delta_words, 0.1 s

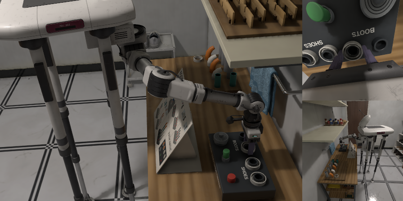R 337 1007 1044, 0 100 0, -2 0 100, 56. Base. Camera 1091, -4 58 81, 100 7 0

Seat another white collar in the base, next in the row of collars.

R down 12 tipaway 0 close 9
